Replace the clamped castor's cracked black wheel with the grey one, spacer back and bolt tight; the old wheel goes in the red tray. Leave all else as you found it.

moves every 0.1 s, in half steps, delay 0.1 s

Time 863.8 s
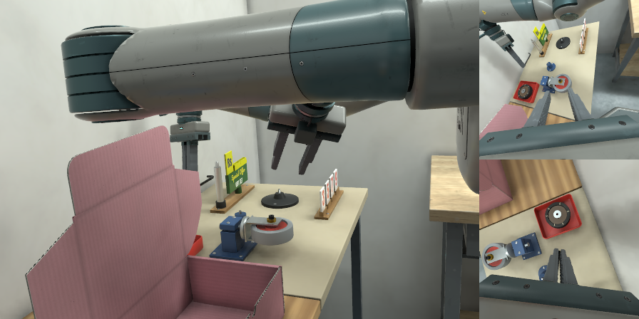C514 R457590535493596471437518575006e543543532 L516562471481575564596527497044e461505378

R541478410448502506500e549526525
R544476413448504503500e550530520
R548476418446506501500e551538516
R548474421447508500500e548546506
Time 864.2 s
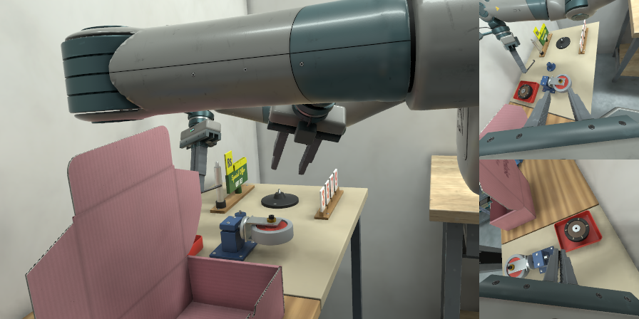C514 R463587521490584446436536568006e552548537 L516562471481575564596527497044e461505378

R547472425448510498500
R546472430448510496500
R545474438449512494500
R544474446449512494500
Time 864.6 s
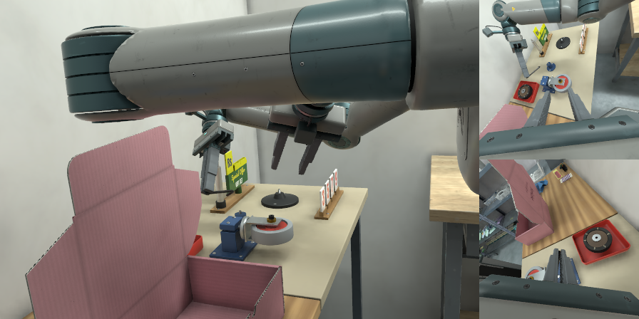C514 R471584509487565425440554558006e561556538 L516562471481575564596527497044e461505378

R544476453450514492500
R542476459452516491500
R540478465451516488500
R536480470453518486500
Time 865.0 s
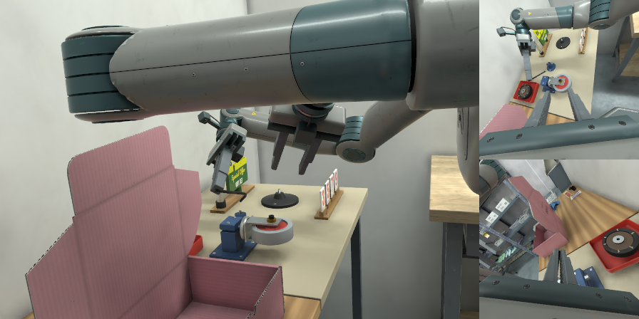C514 R477580501482543412446571545006e570566536 L516562471481575564596527497044e461505378

R533484477453518486500
R529488485455518486500
R528490493457520484500
R524492498456520482500
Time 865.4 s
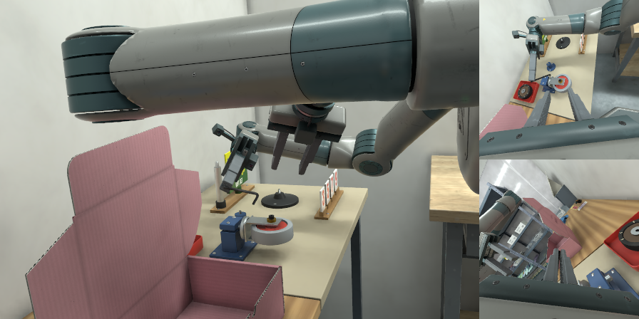C514 R482578498476523406455583532006e579575532 L516562471481575564596527497044e461505378

R523496503456520482500
R520500507457520480500e546544467
R516502512462520481500
R512506514468518483500
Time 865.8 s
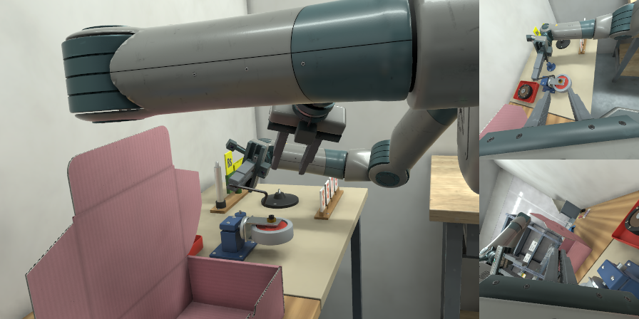C514 R486577498466501406468594512006e588582528 L516562471481575564596527497044e461505378

R509512512479512489500
R506522505
R503528500
R501530496
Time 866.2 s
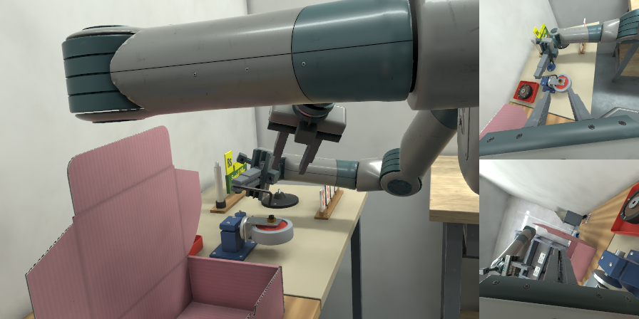C514 R488579501458490410476597501006e594586525 L516562471481575564596527497044e461505378

R501520496
hold
R502502497
hold
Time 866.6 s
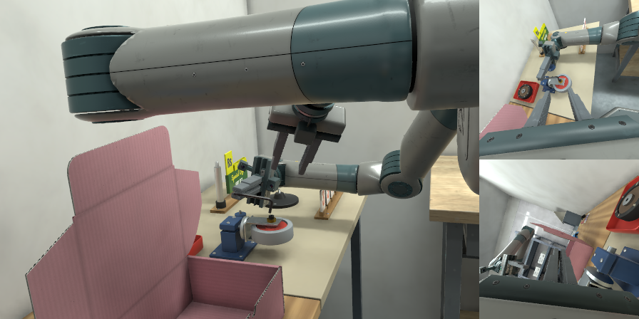C514 R488583501458490410476597500006e593587524 L516562471481575564596527497044e461505378

hold
R501504498
R501508498501500498500
R501510498
R502510497
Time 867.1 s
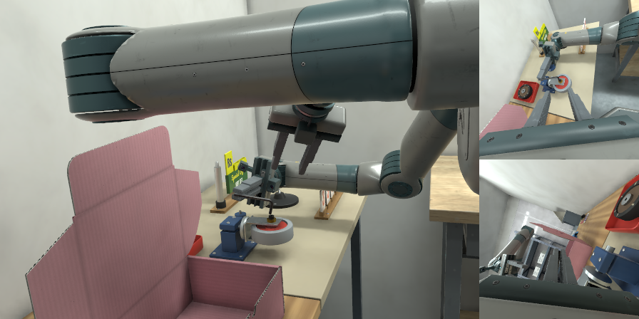C514 R488584501458490410476597500006e593587524 L516562471481575564596527497044e461505378

R504506498
R504504498
R504502498500500497500
R502502497500500493500
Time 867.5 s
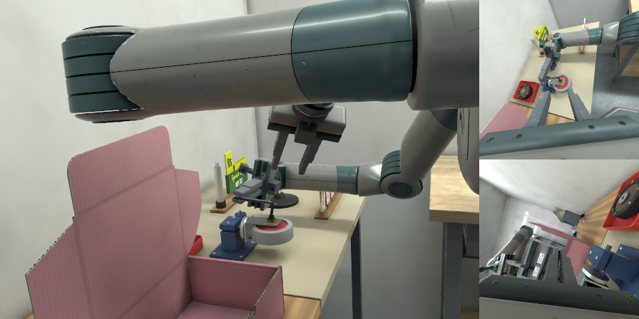C514 R488586501458490410477597500006e593587523 L516562471481575564596527497044e461505378

R498510496501500483500
R494518495501500473500
R490526497500500464500
R491528498501500463500
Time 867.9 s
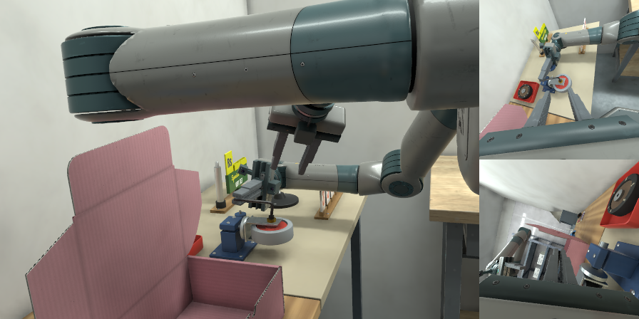C514 R487587501457493410484599500006e594586524 L516562471481575564596527497044e461505378

R494522498501500473500
hold
hold
hold
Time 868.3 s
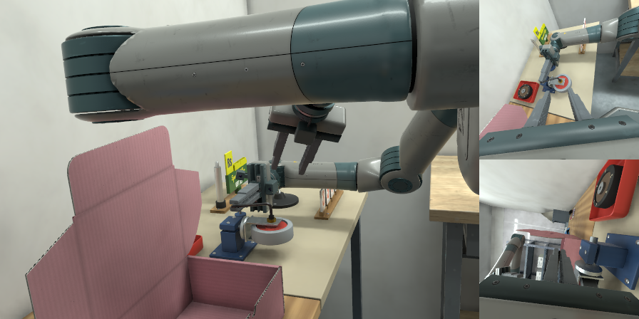C514 R486591501456500410500600500006e594585526 L516562471481575564596527497044e461505378

hold
R502500497516498495514
R501504496530498490500
R500504497543498487500
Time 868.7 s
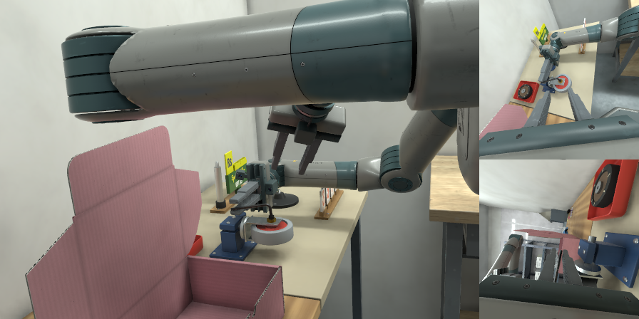C514 R486592501456504410502600504020e594584527 L516562471481575564596527497044e461505378

R498506496548498486500
R500504497550498490500e500462540
R500502497550498493500
R500498497550498498500
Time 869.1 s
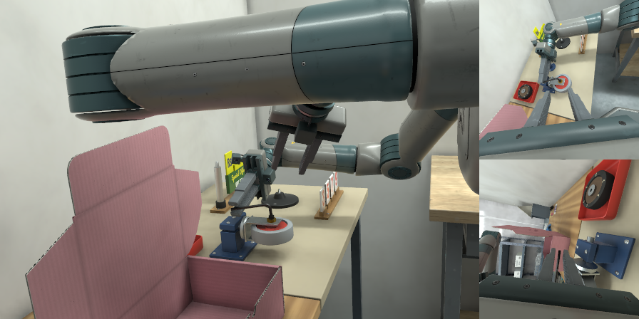C514 R486593500459531414509595530020e596578534 L516562471481575564596527497044e461505378

R501496498550496500500
R502498497550496500500
R501498498550496500500
R501498496550496498500
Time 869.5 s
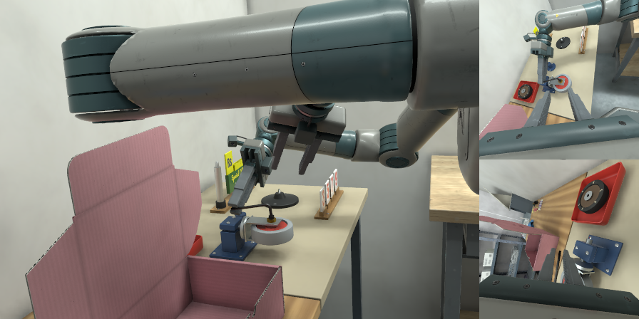C514 R485593500460553425508583555020e596572540 L516562471481575564596527497044e461505378

R501498496548496499500
R502498497548496499500
R502498497550496500500
R501498498550496500500
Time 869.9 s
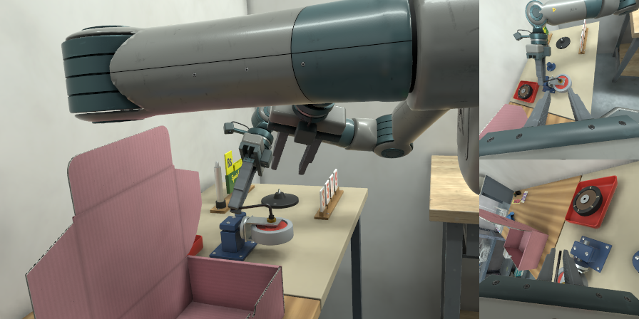C514 R485593500462572442507565576020e594566544 L516562471481575564596527497044e461505378

R501498498548496499500
R501498498550496498500
R501498498550496498500
R502498497551496499500
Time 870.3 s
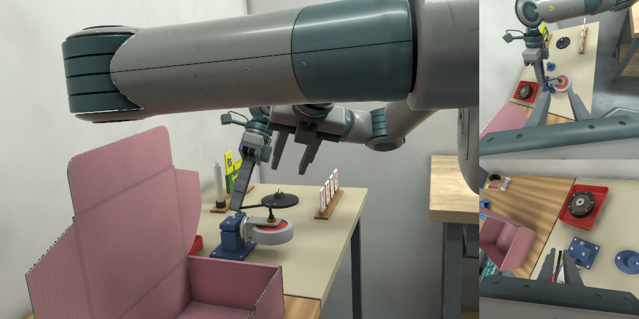C514 R485593500464586463506541591020e589562546 L516562471481575564596527497044e461505378

R501498498550496500500
R501496498550496500500
R501496498546498500500
R500496497533498500500
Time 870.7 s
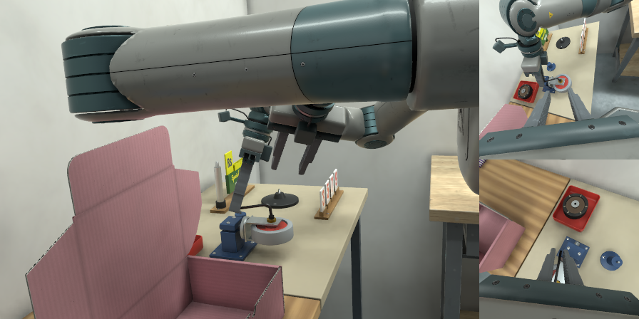C514 R486594500464593488504515599020e582559546 L516562471481575564596527497044e461505378

hold
hold
R502498497503500500480
hold
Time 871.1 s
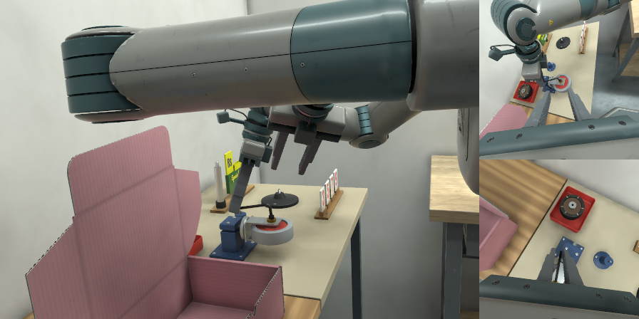C514 R485593500464593498503504600020e577559544 L516562471481575564596527497044e461505378

R502498497
hold
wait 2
R503496502500508503500
R506492509501516508500
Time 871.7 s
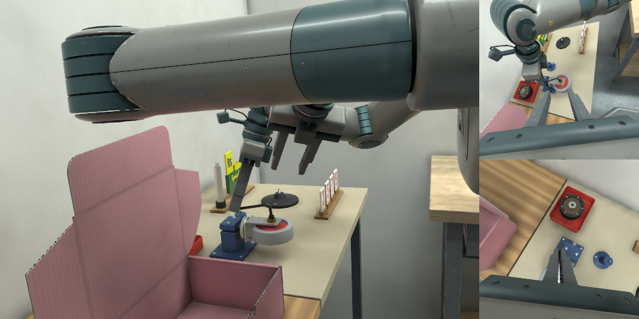C514 R485593500464593498503503600005e577559544 L516562471481575564596527497044e461505378

R506490512501522511500
R508488516500524513500
R508492519501532508500
R511494526500540503500
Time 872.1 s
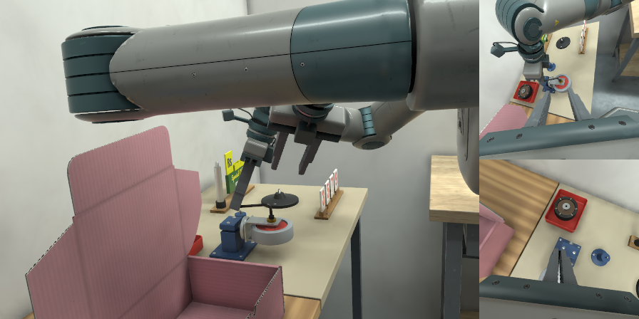C514 R486592503459591502513503599005e580560545 L516562471481575564596527497044e461505378

R513498530500546500500
R514498534501550498500e489506491
R517498533501552498500e486492499
R520498533501552498500e482478507
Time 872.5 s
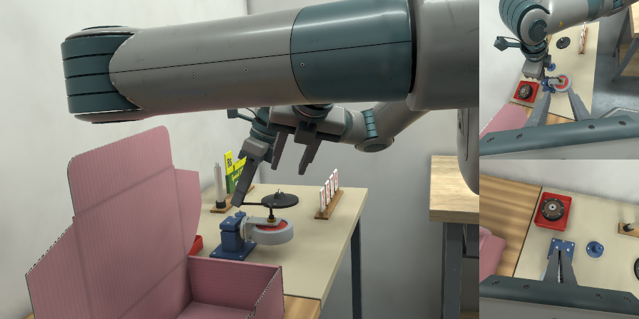C514 R487592507459590511534504594005e581562544 L516562471481575564596527497044e461505378

R521498531501552498500e483472512
R524498531501552498500e480470513
R528498529501552498500e480470513
R531498529501554498500e479470511
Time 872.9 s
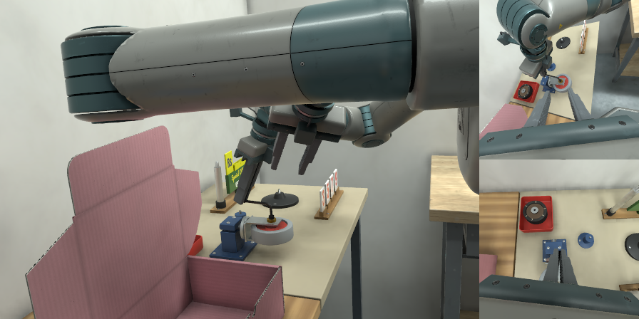C514 R489592512463590522558504581005e579558545 L516562471481575564596527497044e461505378

R532498527501554498500e480470510
R535498527500554497500e478470509
R537498524500554497500e478472506
R540498523501554496500e478472506
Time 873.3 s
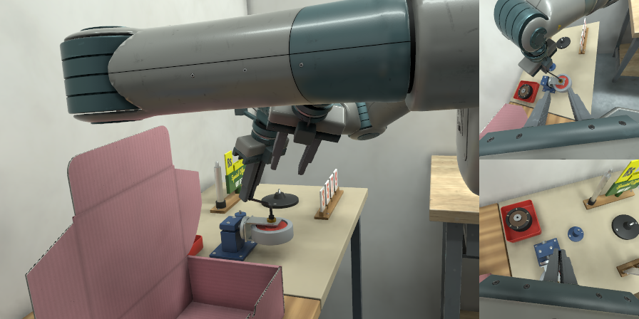C514 R493592516470590531578505563006e577553548 L516562471481575564596527497044e461505378

R543498520501554496500e476472505
R545498517501554496500e476472505
R546498515501556496500e476474505
R549498512501556496500e476470505
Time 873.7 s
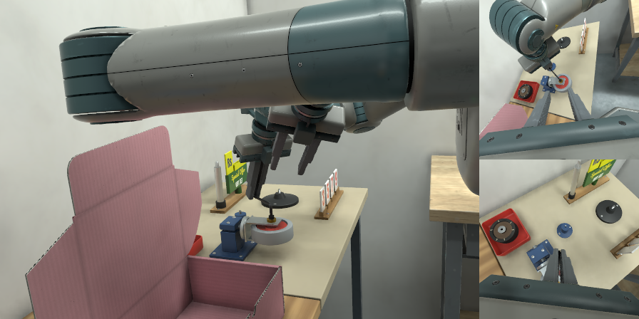C514 R498592519479590537592505539006e574549549 L515562471481575564596527497044e461505378

R551498509501556496500e476460509
R552498507501556496500e474452511
R553498503501554496500e474448511
R554500501499554494500e474450508
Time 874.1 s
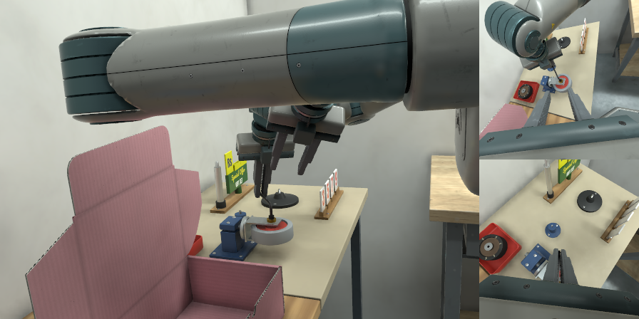C514 R503592521489590542599506512007e571543551 L515562471481575564596527497044e461505378

R555500497499554494500e477452507
R555500494500552493500e476460505
R546498492499540492500e480474500
hold
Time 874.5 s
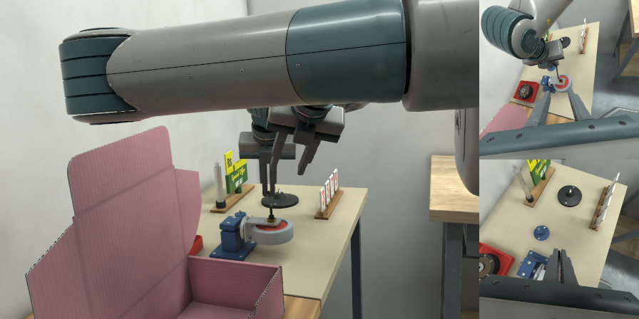C514 R508592521500590543599507485007e569535553 L515562471481575564596527497044e461505378

hold
hold
R522500494499506494500
hold
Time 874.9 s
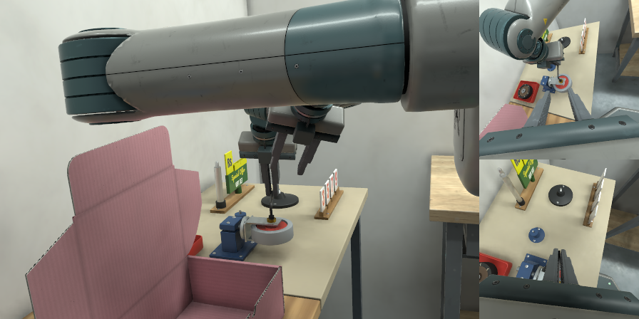C514 R510592521504591542597506477007e567533553 L515562471481575564596526497044e461505379

hold
hold
R510500497500490493500e492484501
R498500499500476493500e491466506
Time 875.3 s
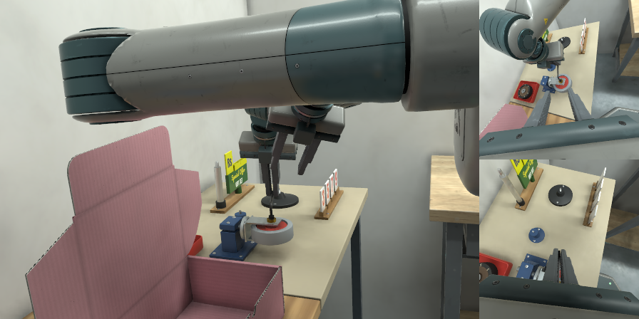C514 R510592521504591542597507477007e568533553 L515562471481575564596527497044e461505379

R488500499499466494500e491454508
R481500498498464496500e493450510
R483498499500470497500e494464505
R486498499498480499515e498478503
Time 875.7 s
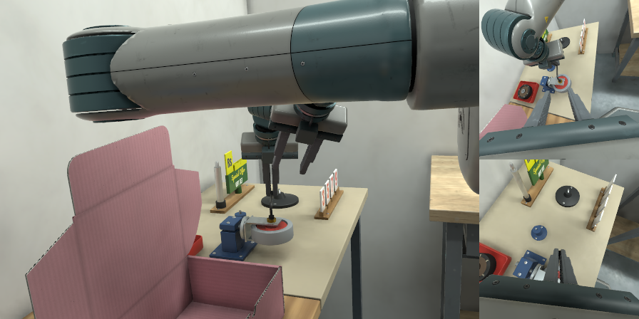C514 R509592521500590543600504491005e567527554 L517562471481574564596527497044e461505379

R493500500496492499500e505492504
R498502499493498500500
R502502501490500500500
R503502500487500500500
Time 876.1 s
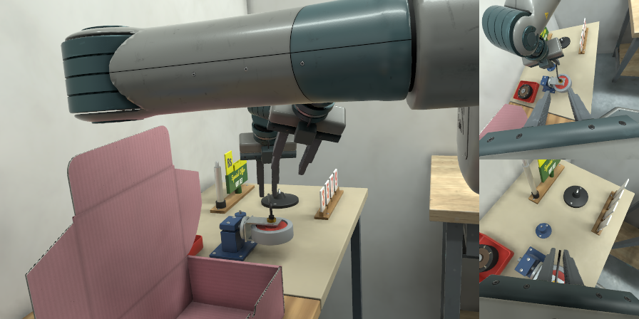C514 R507592521497591541600504499020e568524555 L516562471481575564596527497044e461505378

hold
R501500498
hold
hold
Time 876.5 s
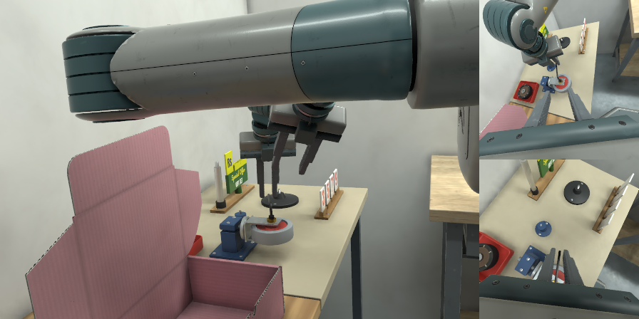C514 R507593522497593536600504499020e570524556 L516562471481575564596527497044e461505378

hold
R502498497500500500480
hold
hold
